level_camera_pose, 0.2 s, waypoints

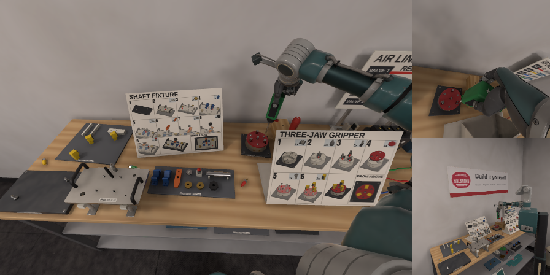R 267 372 533, 1 100 0, 52 0 85, 36, tips 14 20 124, 23 70 125, 5 71 125, -10 43 56, -22 42 51. Base. Head -20 47. Camera 663, 0 73 68, 100 0 0
R567593383501600500552500585036t500500500i500500500m500500500r500500500l500500500 B500500500 E500500

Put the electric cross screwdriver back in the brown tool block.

R576593390502600500540500592020t503540485i498479494m500481492r500499500l501500500
